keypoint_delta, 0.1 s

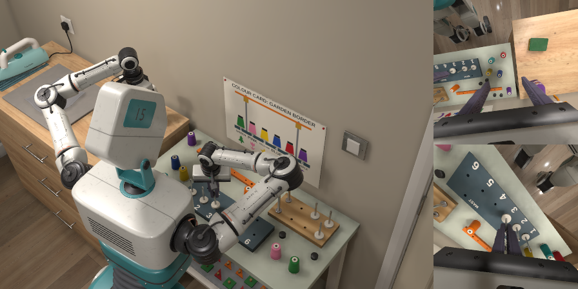R -90 1438 1190, 1 98 17, -100 0 2, 6. L -337 1229 1418, 6 100 6, -74 0 67, 90. Base. Camera 1554, -4 70 71, 100 6 0

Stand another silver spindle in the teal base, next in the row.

R500503501494500500506500500 L500500500
